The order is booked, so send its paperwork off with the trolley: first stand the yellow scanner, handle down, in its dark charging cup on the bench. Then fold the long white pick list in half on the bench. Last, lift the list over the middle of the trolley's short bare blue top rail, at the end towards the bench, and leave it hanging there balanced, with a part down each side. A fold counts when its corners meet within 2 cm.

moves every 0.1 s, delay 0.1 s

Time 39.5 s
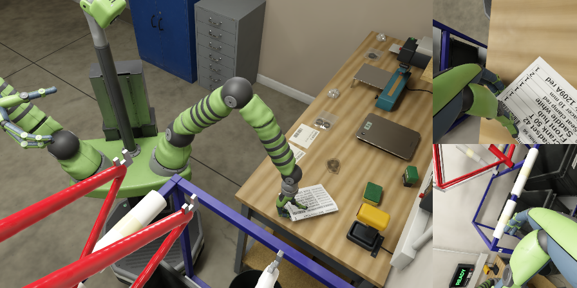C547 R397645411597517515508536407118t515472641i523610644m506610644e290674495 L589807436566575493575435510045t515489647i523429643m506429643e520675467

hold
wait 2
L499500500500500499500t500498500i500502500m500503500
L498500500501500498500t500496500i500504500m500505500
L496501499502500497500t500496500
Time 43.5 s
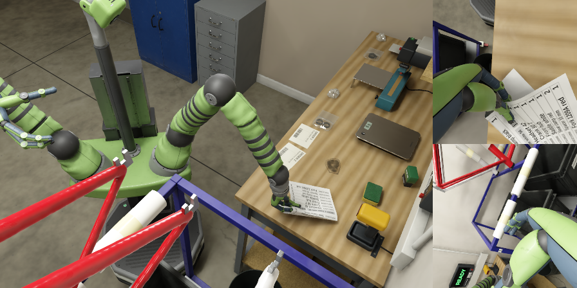C547 R396645410597517515508536407118t515472641i523610644m506610644e290674495 L583794434577564497564423503000t515466646i523454644m506456644e505667465

L493457498482510506500
L493459498482511507500e508500585
L492460498482511506500e507506581
L492462498482510506500
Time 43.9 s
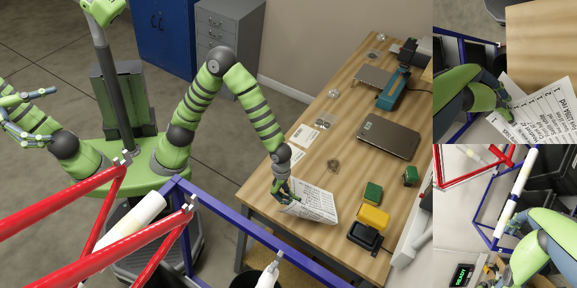C547 R396645411597517515508536407118t515472641i523610644m506610644e290674495 L580778432571566475570429511000t515466646i523454644m506456644e507662496

L493465498484509505500
L495471498487508505500
L497479498490506503500e508514537
L498489499i498507497e506510523
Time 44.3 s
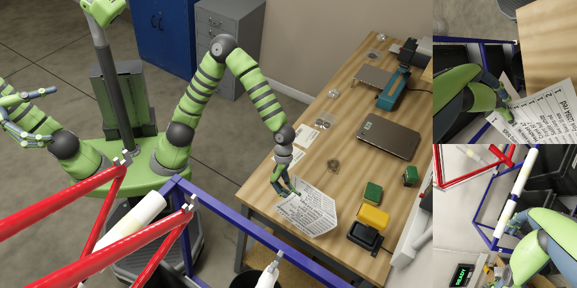C547 R396645411597517515508536407118t515472641i523610644m506610644e290674495 L577766430562564455576437516000t515466646i523454644m506456644e509666519

L499495500
hold
hold
hold
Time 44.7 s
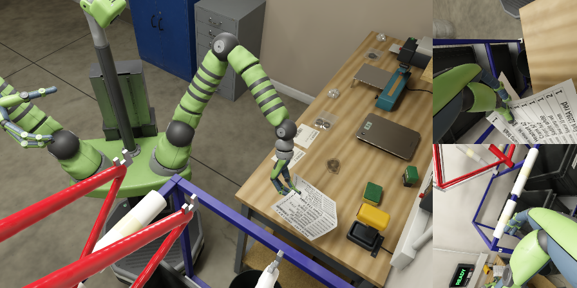C547 R396645411597517515508536407118t515472641i523610644m506610644e290674495 L577763429560563450578439516000t515466646i523454644m506456644e511669525

hold
hold
hold
L500500499
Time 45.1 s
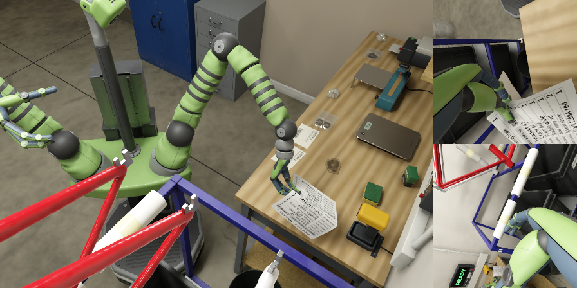C547 R396645411597517515508536407118t515472641i523610644m506610644e290674495 L577763429560563450578439516000t515466646i523454644m506456644e511669525

hold
hold
L499499500500500501500
hold
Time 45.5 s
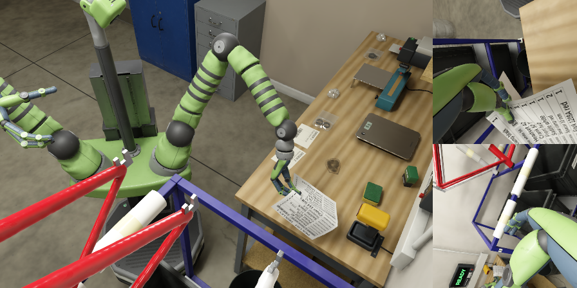C547 R396645411597517515508536407118t515472641i523610644m506610644e290674495 L577763429560563450578439516000t515466646i523454644m506456644e511669524

hold
hold
hold
L496489497498500499500
L493477493497500498500
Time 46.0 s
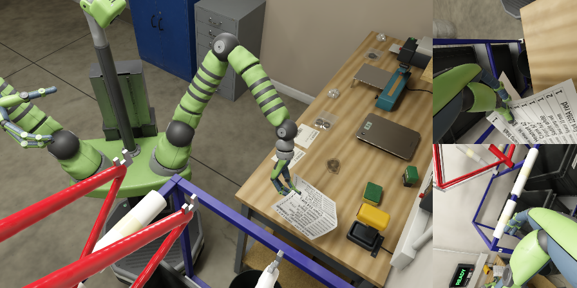C547 R396645411597517515508536407118t515472641i523610644m506610644e290674495 L577763429559563450578440517000t515466646i523454644m506456644e511669525

L487461488495500496500
L483450485493500495500
L480443484492500494500
L479440485491499494500
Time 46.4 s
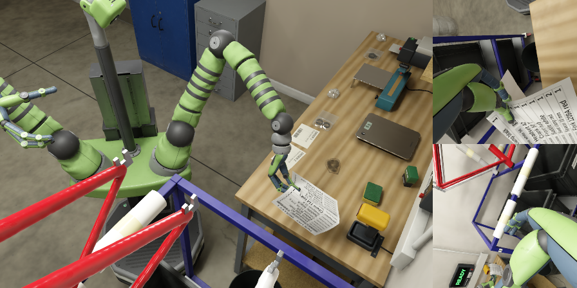C547 R396645411597517515508536407118t515472641i523610644m506610644e290674495 L573749425562557446575437520000t515466646i523454644m506456644e508669530

L479439486491499494500
L479438487491498494500
L478438487491498493500
L478439488491498493500
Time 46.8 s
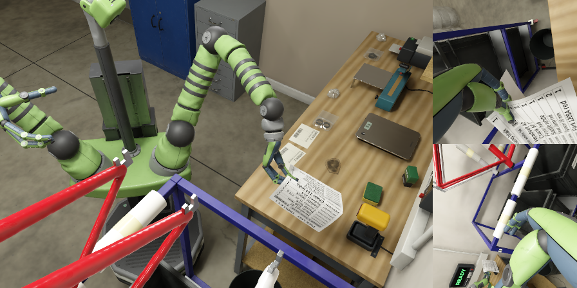C547 R396645411597517515508536407118t515472641i523610644m506610644e290674495 L566728420567547442570435528000t515466646i523454644m506456644e502670537

L477439488491497493500
L477439488492497494500
L476440487492497494500e481494502
L475440486492497494500e482494499
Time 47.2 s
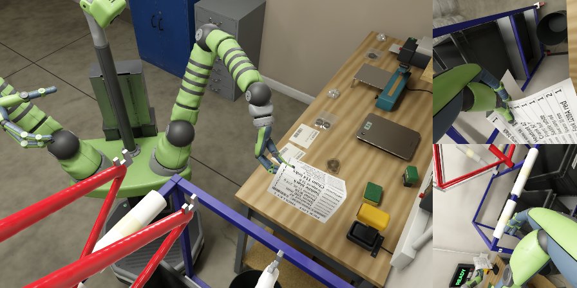C547 R396645411597517515508536407118t515472641i523610644m506610644e290674495 L558706415572535440564433537000t515466646i523454644m506456644e496670541

L475441485493497493500
L474441484493497494500
L473443482494498494500
L472443480494498495500
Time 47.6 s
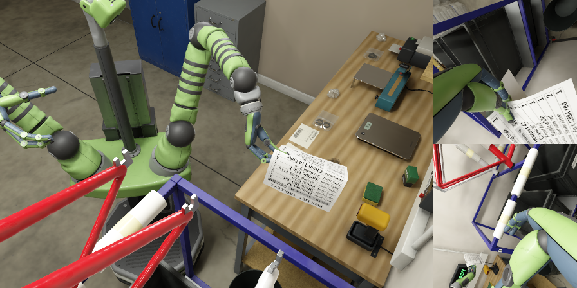C547 R396645411597517515508536407118t515472641i523610644m506610644e290674495 L549685410576525441557432545000t515466646i524454644m506456644e490667540

L471445477495499496500
L470446474495499497500
L469450470496500498500
L469452466497501499500
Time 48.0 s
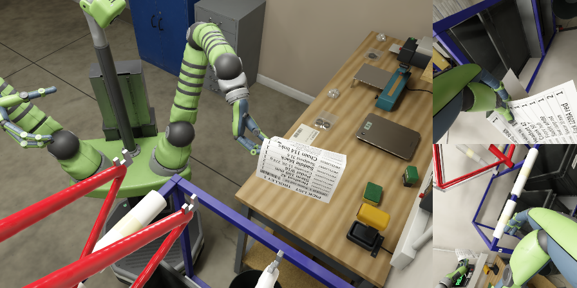C547 R396645411597517515508536407118t515472641i523610644m506610644e290674495 L539665402578518441554432550000t515466646i524454644m506456644e489664535

L468456462498503500500
L468460458500504502500
L468465454501505504500
L468470450502506505500
